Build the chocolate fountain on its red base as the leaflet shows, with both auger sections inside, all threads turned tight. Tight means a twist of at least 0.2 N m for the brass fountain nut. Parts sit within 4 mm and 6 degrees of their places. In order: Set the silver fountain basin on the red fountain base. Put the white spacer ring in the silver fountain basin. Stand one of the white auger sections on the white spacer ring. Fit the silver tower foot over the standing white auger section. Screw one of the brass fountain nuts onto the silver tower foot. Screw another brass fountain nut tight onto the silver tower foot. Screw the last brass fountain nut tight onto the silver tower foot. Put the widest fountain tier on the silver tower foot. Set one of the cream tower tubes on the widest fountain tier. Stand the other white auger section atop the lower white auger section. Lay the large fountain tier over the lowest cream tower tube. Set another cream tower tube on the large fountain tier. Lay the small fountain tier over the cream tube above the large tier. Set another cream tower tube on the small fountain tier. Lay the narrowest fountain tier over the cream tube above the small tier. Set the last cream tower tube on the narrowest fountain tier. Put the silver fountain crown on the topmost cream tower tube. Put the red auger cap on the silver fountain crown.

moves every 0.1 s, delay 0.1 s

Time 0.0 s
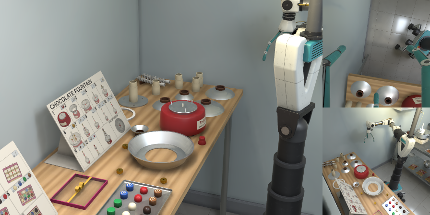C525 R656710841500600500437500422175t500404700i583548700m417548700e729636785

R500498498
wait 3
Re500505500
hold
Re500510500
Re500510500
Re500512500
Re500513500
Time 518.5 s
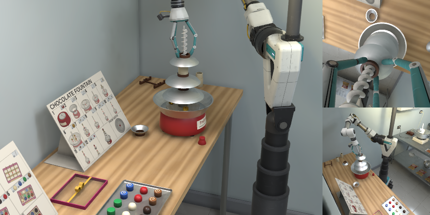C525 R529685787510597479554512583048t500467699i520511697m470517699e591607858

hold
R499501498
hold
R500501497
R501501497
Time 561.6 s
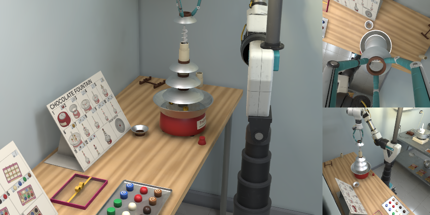C525 R532639783500600500546500589045t500471698i525515699m475514699e609588822

hold
hold
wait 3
R501500499501500500500
R501503498
R501510498
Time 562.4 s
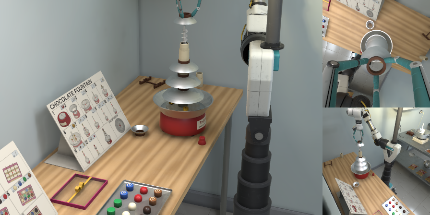C525 R532639783500600500545500589045t500471698i526514699m475514699e609588822

R501516498501499500500
R501523498
R501529499
R501533498501500501500
R501536499
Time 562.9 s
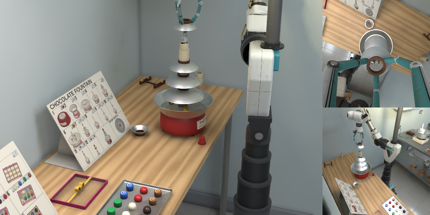C525 R532647783500600501544499590045t500471698i526514699m475514699e609589823

R501540498
R502542498i470482488m529482489
R501539498
R501533498
R501525499
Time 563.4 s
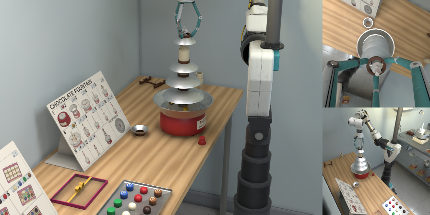C525 R532663783500600502545498589045t500471698i525514699m475514699e608593828

R502517498
R502511499
R501506499
R501503498
hold
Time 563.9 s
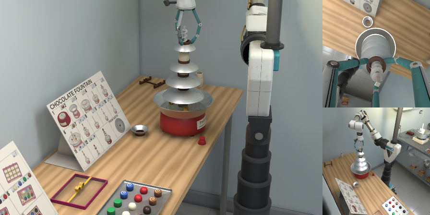C525 R532669783500600502545499590045t500471698i525514699m475514699e607594830

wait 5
R502499498
hold
hold
hold
hold
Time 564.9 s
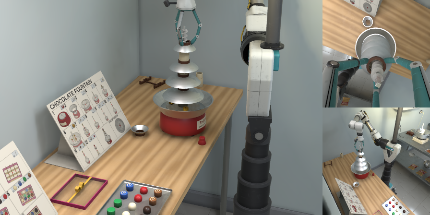C525 R532669782500600502545499590045t500471698i525514699m475514699e607595830

R501500499
R501502499
R501505499
R501508499
R501509499499500500500
R501509499i471481488m531483488
R501508499
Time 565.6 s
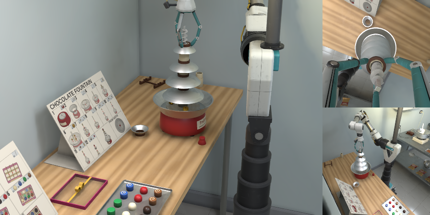C525 R532672783499600501545499589045t500471698i525514699m475514699e606595830

R501506499
R501504498
hold
hold
hold
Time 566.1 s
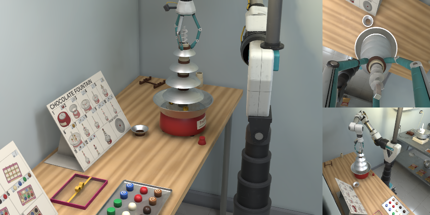C525 R532674783500600501545500590045t500471698i526514699m475514699e606596831

Rt500517496i477486492m523486492
Rt500506499i492495498m508495498
Rt500499500i501500500m499500500
Rt500499500i501500500m499501500
Rt500498500i501501500m499501500
Rt500498500i501501500m498501500
Rt500495500i504503500m495503500
Ri504503500
Rm496502500
Rt500499501
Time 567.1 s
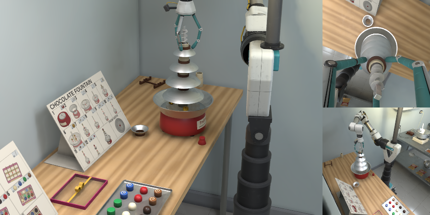C525 R532675783500600501545500590058t500464698i531517699m470518699e606596831

Rt500499501
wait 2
R501493499
R501486499
R501474498
R501464498
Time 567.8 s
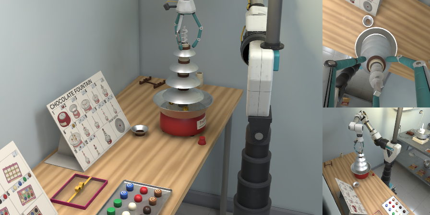C525 R532672783500600501545500590061t500463699i532518699m468518699e606596831

R501455498
R501450498
R501449498
R501451498
R501459498
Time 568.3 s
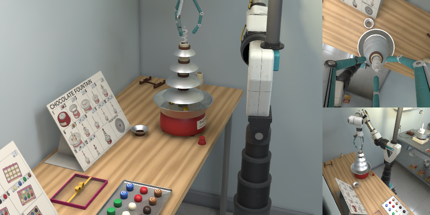C525 R532656783499600501545500589061t500463699i532518699m468518699e608592827

R501469498
R501481498
hold
hold
hold
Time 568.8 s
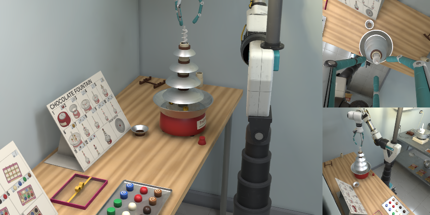C525 R532646783500600501545500590061t500463699i532518699m468518699e609590824

hold
R502494502
R503489507501500499500
R505485518502500499500
R508485531503499499500
R511492547504498498500
